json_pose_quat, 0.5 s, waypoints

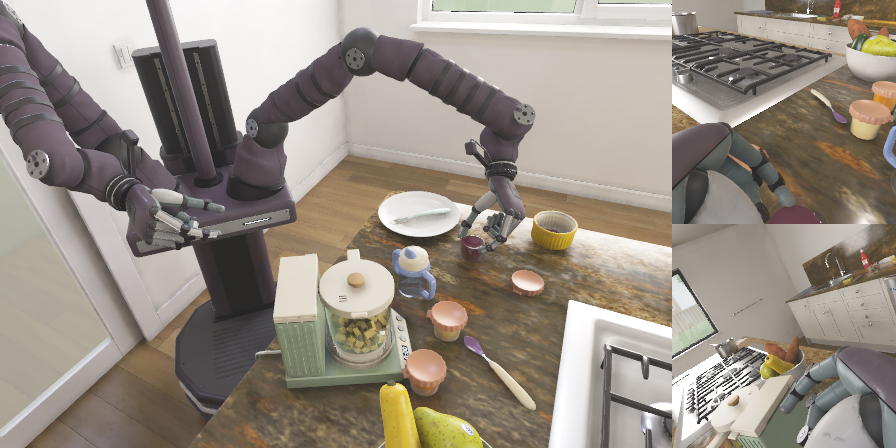R 531 40 224, 14 90 -41, 99 -11 9, 47, tips 15 -2 140, 15 85 141, 7 35 80, -9 32 70, -22 32 63. L 556 551 43, 11 -58 -81, -98 -19 0, 30, tips 15 -4 140, 16 -64 141, 7 -35 76, -9 -33 66, -22 -32 59. Camera 1159 102 627, -79 19 -59, 28 96 -7
{"right": {"position": [0.531, 0.040, 0.224], "rotation": [0.331, -0.611, -0.578, -0.429], "gripper": 0.047, "thumb": [0.015, -0.002, 0.140], "index": [0.015, 0.085, 0.141], "middle": [0.007, 0.035, 0.080], "ring": [-0.009, 0.032, 0.070], "little": [-0.022, 0.032, 0.063]}, "left": {"position": [0.556, 0.551, 0.043], "rotation": [0.199, 0.733, -0.604, 0.240], "gripper": 0.030, "thumb": [0.015, -0.004, 0.140], "index": [0.016, -0.064, 0.141], "middle": [0.007, -0.035, 0.076], "ring": [-0.009, -0.033, 0.066], "little": [-0.022, -0.032, 0.059]}}

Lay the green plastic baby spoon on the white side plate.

{"right": {"position": [0.531, 0.040, 0.225], "index": [0.015, 0.086, 0.141], "ring": [-0.009, 0.032, 0.071], "little": [-0.022, 0.032, 0.062]}, "left": {"position": [0.555, 0.550, 0.047], "gripper": 0.015, "thumb": [0.015, -0.023, 0.138], "index": [0.017, -0.043, 0.134], "middle": [0.007, -0.036, 0.069], "ring": [-0.009, -0.034, 0.061], "little": [-0.022, -0.034, 0.055]}}
